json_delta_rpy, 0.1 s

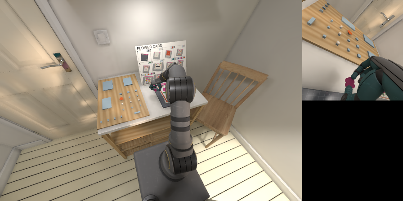R 521 -61 49, 0 0 -100, 49 87 0, 10, tips 14 22 90, 15 51 92, 6 36 57. Base. Head -18 50. Camera 13 135 578, 61 -20 -77, -31 -95 0

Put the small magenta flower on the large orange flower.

{"arm": {"position": {"x": -3.1, "y": -24.0, "z": -0.7}, "grip": 0.09}}
